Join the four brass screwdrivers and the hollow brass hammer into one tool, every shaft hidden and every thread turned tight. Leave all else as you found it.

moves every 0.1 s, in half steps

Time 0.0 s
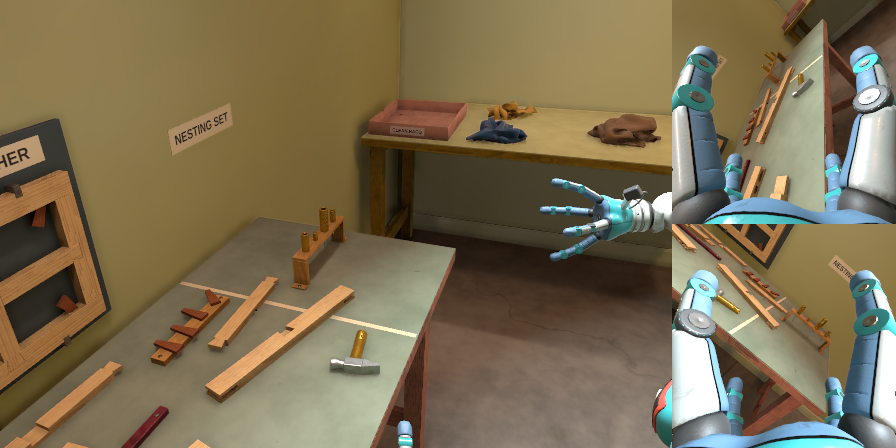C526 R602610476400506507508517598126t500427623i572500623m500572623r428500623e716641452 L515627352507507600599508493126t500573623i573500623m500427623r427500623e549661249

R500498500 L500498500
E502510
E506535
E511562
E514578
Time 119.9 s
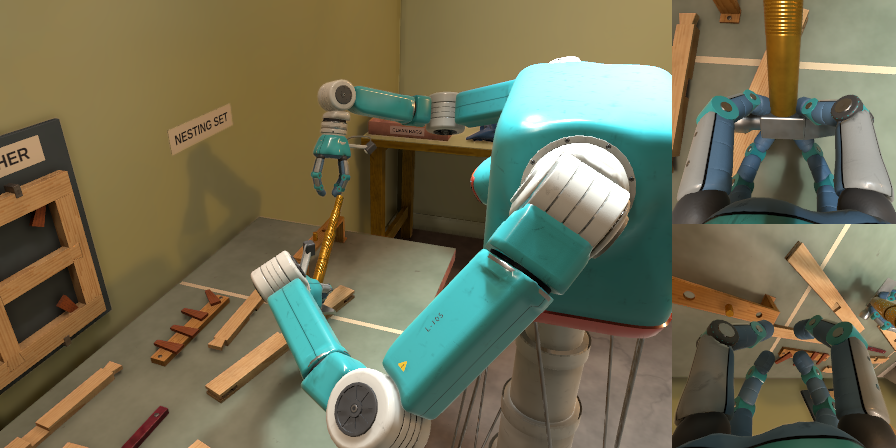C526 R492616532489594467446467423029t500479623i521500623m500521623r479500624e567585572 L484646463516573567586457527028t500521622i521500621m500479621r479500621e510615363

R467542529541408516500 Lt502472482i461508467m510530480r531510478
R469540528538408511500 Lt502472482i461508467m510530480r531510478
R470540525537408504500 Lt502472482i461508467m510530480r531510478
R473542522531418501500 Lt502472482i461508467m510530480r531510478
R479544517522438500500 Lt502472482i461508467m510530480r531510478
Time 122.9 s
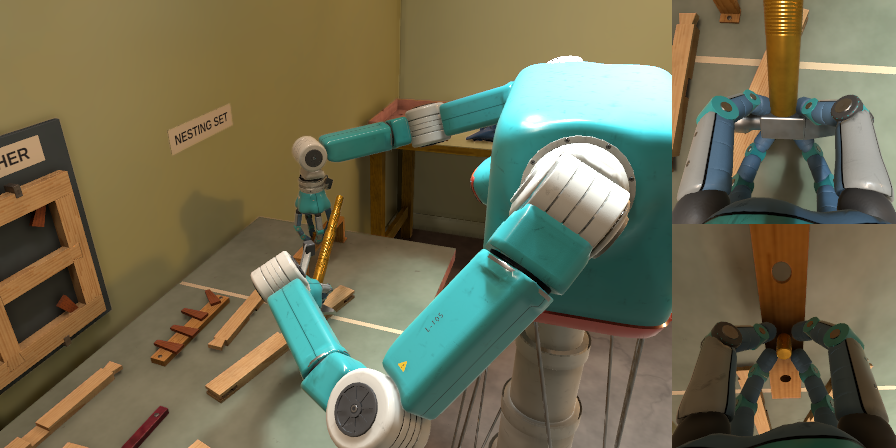C526 R483648540500600500534500406022t500482623i518500623m500517623r483500624e554587557 L484646463516573567586456527028t500521622i521500621m500479621r479500621e510615363

Rt500504500i495500500m500495500r506500499 Lt502472482i461508467m510530480r531510479
Rt500504500i495500500m500495500r506500500 Lt502472482i461508467m510530480r531510479
Rt500504500i495500500m500495500r506500500 Lt502472482i461508467m510530480r531510479
Rt500504500i495500500m500494500r505500500 Lt502472482i461508467m510530480r531510479
Rt500504500i495500500 Lt502472482i461508467m510530480r531510479
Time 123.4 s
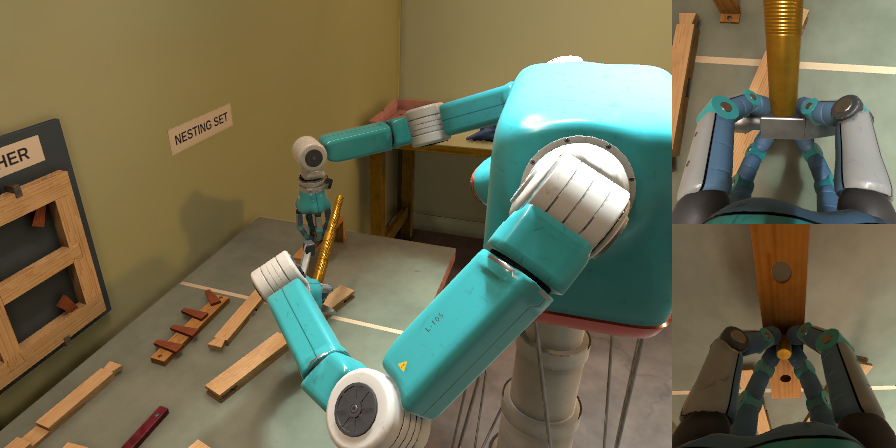C526 R483648540500600500534500406010t500488623i512500624m500511624r489500624e554587557 L484646463516573567586456527028t500521622i521500621m500479621r479500621e510615363

Rt500502500i498500499m500498499 Lt502472482i461508467m510530480r531510479
Rt500508495i486500492m500487492r514500492 Lt502472482i461508467m510530480r531510479
Rt500515490i476500484m500477484r525500483 Lt502472482i461508467m510530480r531510479
Rt500519487i472500479m500473480r529500478 Lt502472482i461508467m510530480r531510479
R502494499t500519487i471500478m500473479r529500477 Lt502472482i461508467m510530480r531510479
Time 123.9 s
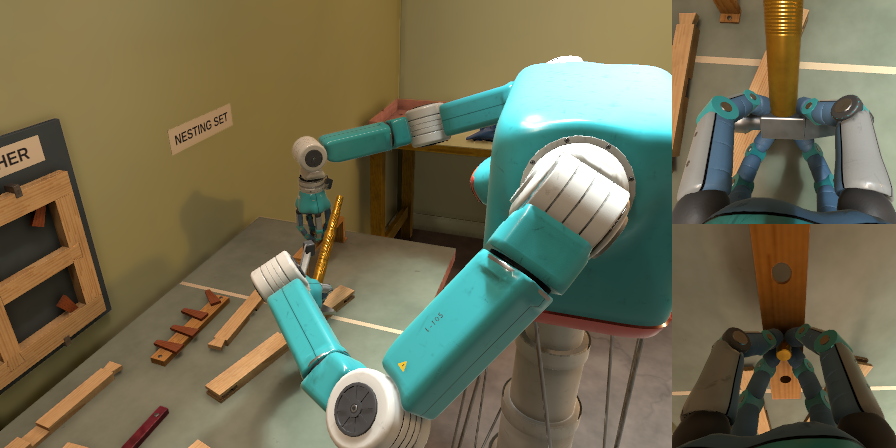C526 R483649540500600500534500406006t500490622i510500623m500509622r491500623e554587557 L484646463516573567586456527028t500521622i521500621m500479621r479500621e510615363

R502488499m500473478r529500476 Lt502472482i461508467m510530480r531510479
R502474499 Lt502472482i461508467m510530480r531510479
R502458499i471500478m500473479 Lt502472482i461508467m510530480r531510479
R505444497496492502500 Lt502472482i461508467m510530480r531510479
R514432491491482504500 Lt502472482i461508467m510530480r531510479
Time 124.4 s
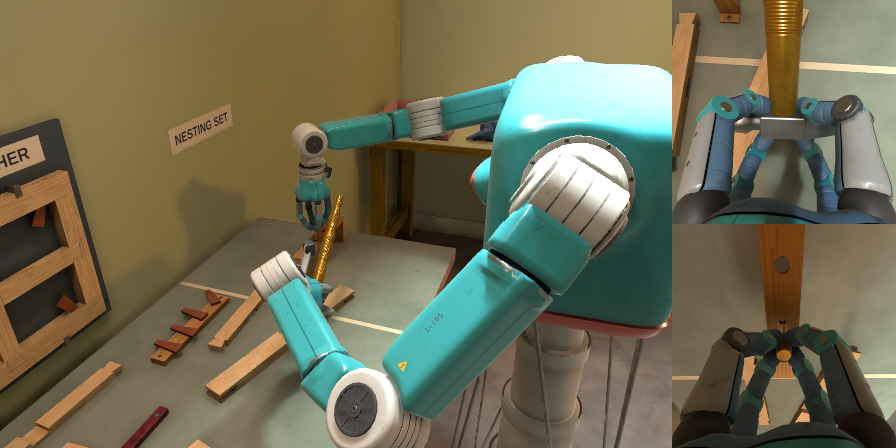C526 R483639539499600498538498408005t500490622i510500623m500508622r492500623e554584559 L484646463516573567586456527028t500521622i521500621m500479621r479500621e510615363

R523424483483466510500 Lt502472482i461508467m510530480r531510479
R532420474473450517500 Lt502472482i461508467m510530480r531510479
R540418468467438524500e550488554 Lt502472482i461508467m510530480r531510479
R542416467468434531500 Lt502472482i461508467m510530480r531510479
R541416465470434534500 Lt502472482i461508467m510530480r531510479
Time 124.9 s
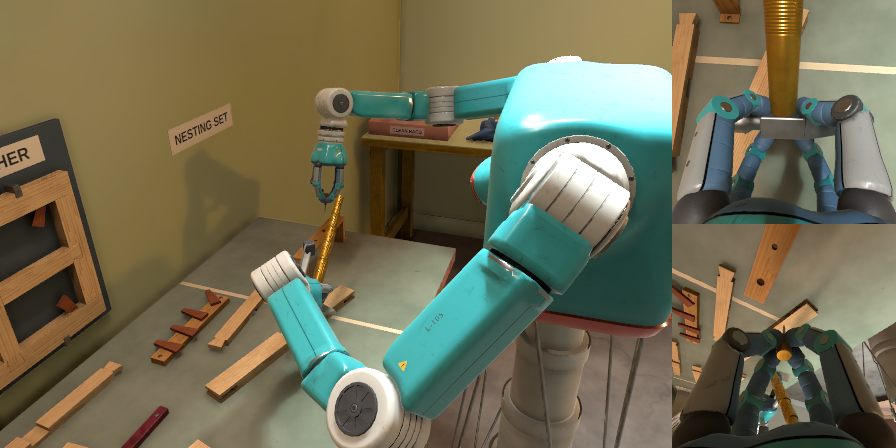C526 R492617531486594469581493442005t500490622i510500623m500508622r492500623e566580573 L484646463516573567586456527028t500521622i521500621m500479621r479500621e510615363

R541418465470436539500 Lt502472482i461508467m510530480r531510479
R541418465472440544500 Lt502472482i461508467m510530480r531510479
R543418464475442550500 Lt502472482i461508467m510530480r531510479
R538424464478446551500 Lt502472482i461508467m510530480r531510479
R533440467479456545500 Lt502472482i461508467m510530480r531510479
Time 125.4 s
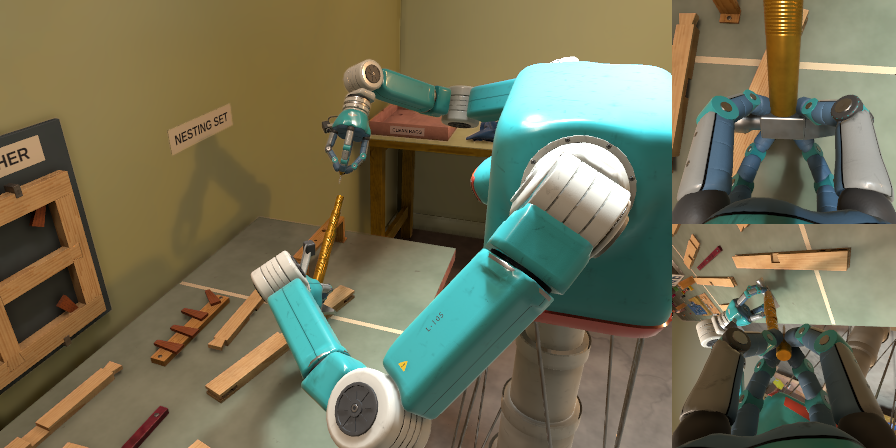C526 R503596521474574438596525491005t500490622i510500623m500508622r492500623e578583580 L484646463516573567586456527028t500521622i521500621m500479621r479500621e510615363

R522464467486468536500 Lt502472482i461508467m510530480r531510479
R508496470492482521500 Lt502472482i461508467m510530480r531510479
R500514476495492509500 Lt502472482i461508467m510530480r531510479
R499516483 Lt502472482i461508467m510530480r531510479
R500510491 Lt502472482i461508467m510530480r531510479
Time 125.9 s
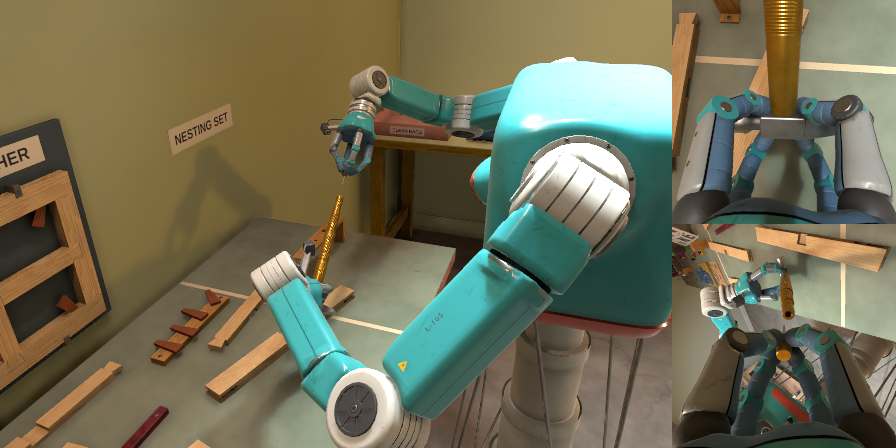C526 R504596515473566430592538501005t500490622i510500623m500508622r492500623e581589578 L484646463516573567586456527028t500521622i521500621m500479621r479500621e510615363

R502504495 Lt502472482i461508467m510530480r531510479
Lt502472482i461508467m510530480r531510479
Lt502472482i461508467m510530480r531510479
R502496499 Lt502472482i461508467m510530480r531510479
R502498499 Lt502472482i461508467m510530480r531510479
R501502497t500519487i471500477m500474480 Lt502472482i461508467m510530480r531510479
R498506496 Lt502472482i461508467m510530480r531510479
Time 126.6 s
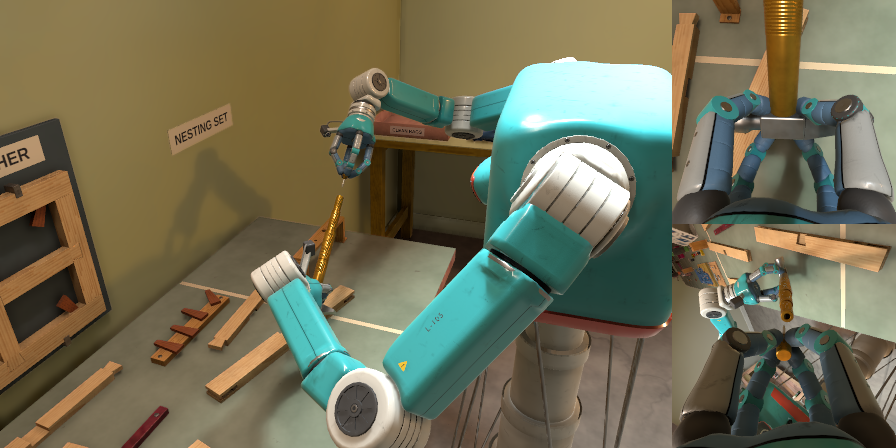C526 R504597514473567431592538500005t500490622i510500623m500508622r492500623e580590578 L484646463516573567586456527028t500521622i521500621m500479621r479500621e510615363

R497508495498500501500 Lt502472482i461508467m510530480r531510479
R499508494 Lt502472482i461508467m510530480r531510479
R502506495 Lt502472482i461508467m510530480r531510479
R501506493 Lt502472482i461508467m510530480r531510479
R500506491 Lt502472482i461508467m510530480r531510479
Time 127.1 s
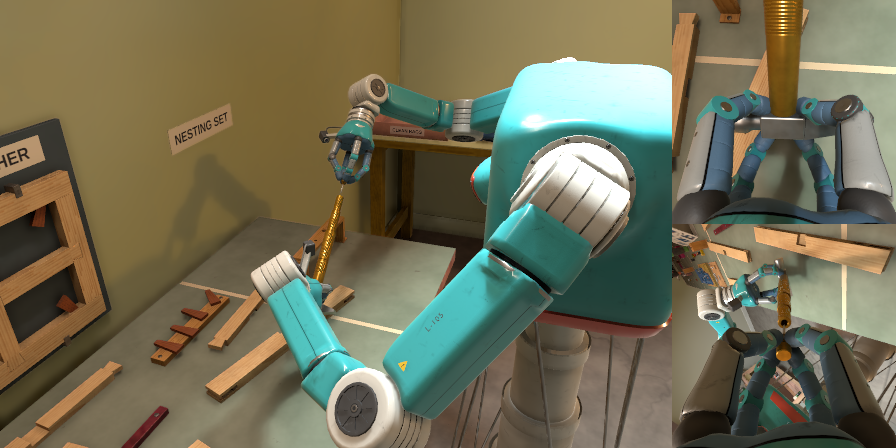C526 R503600513473566430592538500005t500490622i510500623m500508622r492500623e580591577 L484646463516573567586456527028t500521622i521500621m500479621r479500621e510615363

R500504491498500501500 Lt502472482i461508467m510530480r531510479
R500504491 Lt502472482i461508467m510530480r531510479
R500504491 Lt502472482i461508467m510530480r531510479
R500504491 Lt502472482i461508467m510530480r531510479
R500504491 Lt502472482i461508467m510530480r531510479
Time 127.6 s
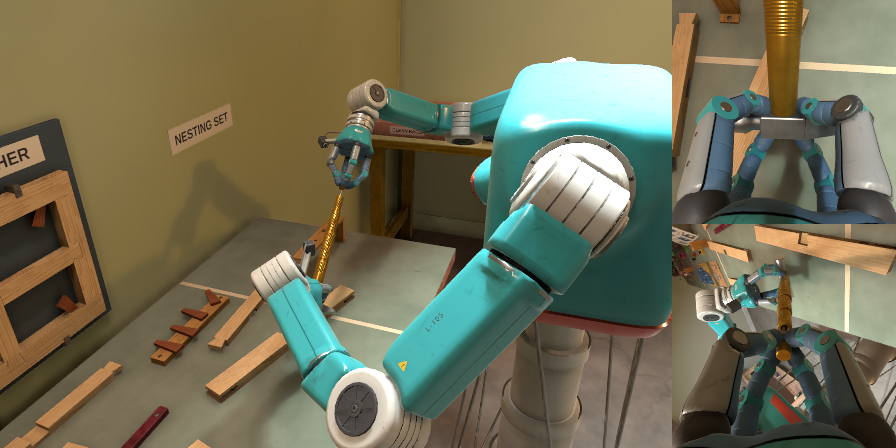C526 R502602511472565429592539500005t500490622i510500623m500508622r492500623e580593576 L484646463516573567586456527028t500521622i521500621m500479621r479500621e510615363

R500504491 Lt502472482i461508467m510530480r531510479
R500504491 Lt502472482i461508467m510530480r531510479
R498504492 Lt502472482i461508467m510530480r531510479
R499502494 Lt502472482i461508467m510530480r531510479
R500500496 Lt502472482i461508467m510530480r531510479
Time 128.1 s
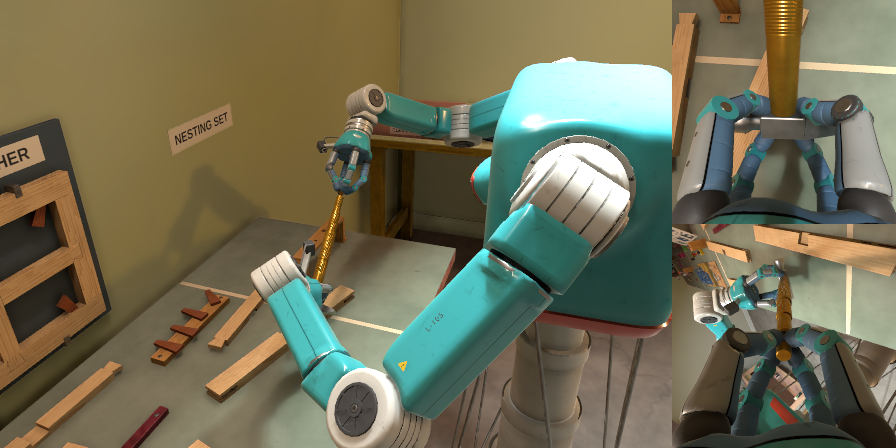C526 R501604509473565429592539500005t500490622i510500623m500508622r492500623e579594575 L484646463516573567586456527028t500521622i521500621m500479621r479500621e510615363

R501500497 Lt502472482i461508467m510530480r531510479
Lt502472482i461508467m510530480r531510479
Lt502472482i461508467m510530480r531510479
Lt502472482i461508467m510530480r531510479
R502496499499500498500 Lt502472482i461508467m510530480r531510479
R503498496498508492500 Lt502472482i461508467m510530480r531510479
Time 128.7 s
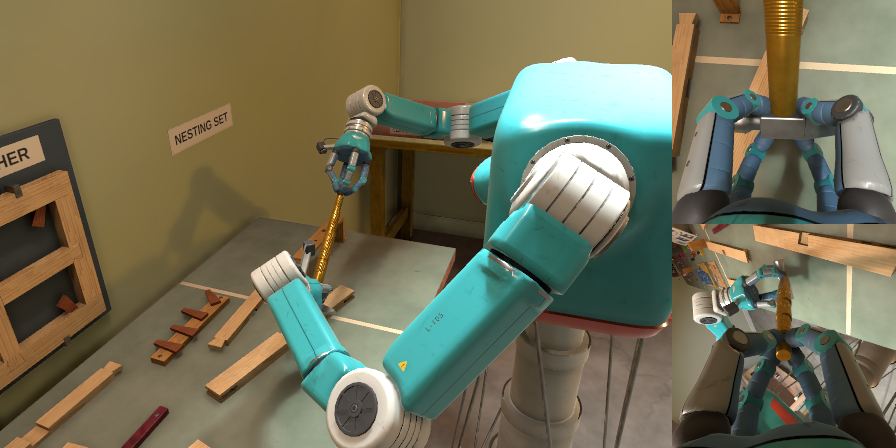C526 R501604508473565429592538500005t500490622i510500623m500508622r492500623e578594574 L484646463516573567586456527028t500521622i521500621m500479621r479500621e510615363

R503498496493518481500 Lt502472482i461508467m510530480r531510479
R501498497485532465500 Lt502472482i461508467m510530480r531510479
R501498497481546451500i471499477m500474482r529499477 Lt502472482i461508467m510530480r531510479
R501500497479556441500 Lt502472482i461508467m510530480r531510479
R501500497476560436500 Lt502472482i461508467m510530480r531510479
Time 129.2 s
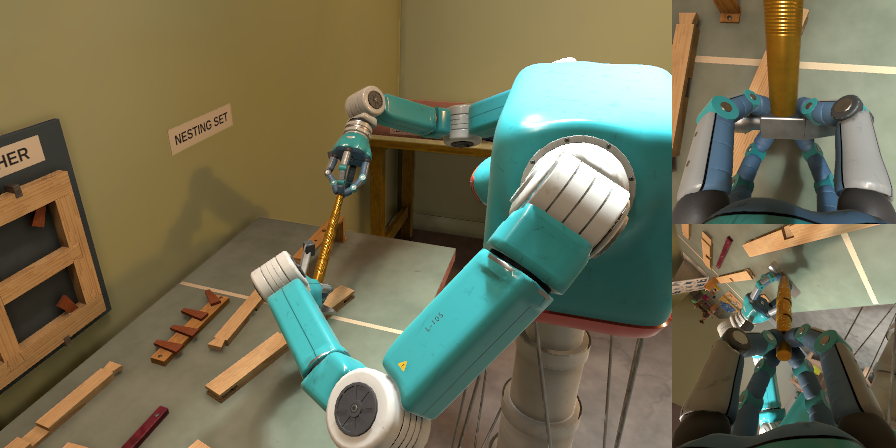C526 R501605508472565430593501464005t500490622i510500622m500509622r492500623e578594574 L484646463516573567586456527028t500521622i521500621m500479621r479500621e510615363

R501500497476560436500 Lt502472482i461508467m510530480r531510479
R503500496476560436500 Lt502472482i461508467m510530480r531510479
R503498496476560436500 Lt502472482i461508467m510530480r531510479
R503498496473560435500 Lt502472482i461508467m510530480r531510479
R501498497473560435500 Lt502472482i461508467m510530480r531510479
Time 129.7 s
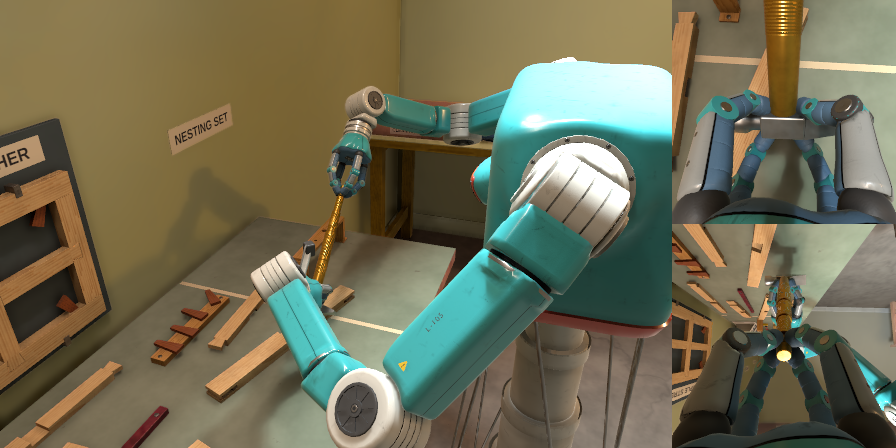C526 R501605508472566430550448431005t500490622i510500622m500509622r492500623e578593575 L484646463516573567586457527028t500521622i521500621m500479621r479500621e510615363

R501498497475560434500 Lt502472482i461508467m510530480r531510479
R501498497475560434500 Lt502472482i461508467m510530480r531510479
R503498496476560436500 Lt502472482i461508467m510530480r531510479
R504498498476560436500 Lt502472482i461508467m510530480r531510479
R501498497476560436500 L502492499504498498500t502472482i461508467m510530480r531510479
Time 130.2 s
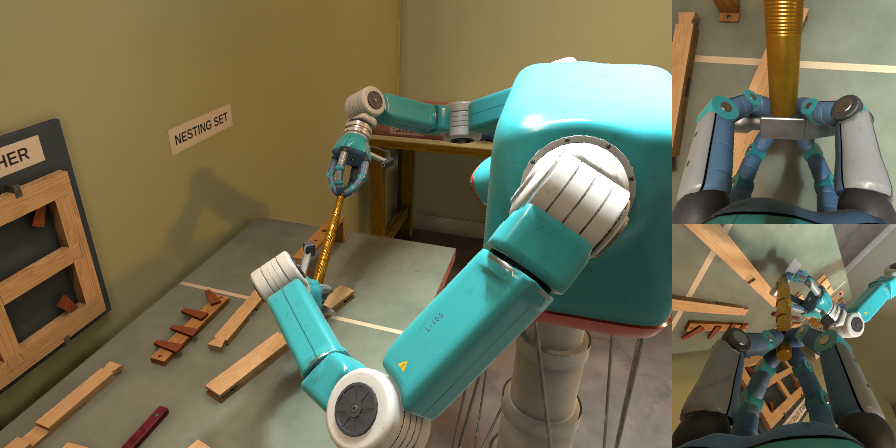C526 R501605508473565429462425445005t500490622i510500622m500509622r492500623e578592576 L484646463516573567586457527028t500521622i521500621m500479621r479500621e510615363

R501498497475562434500 Lt502472482i461508467m510530480r531510479
R501498497475560434500 Lt502472482i461508467m510530480r531510479
R504498498475560434500 L503492501t502472482i461508467m510530480r531510479
R503498496476560436500 Lt502472482i461508467m510530480r531510479
R503498496474560437500 Lt502472482i461508467m510530480r531510479
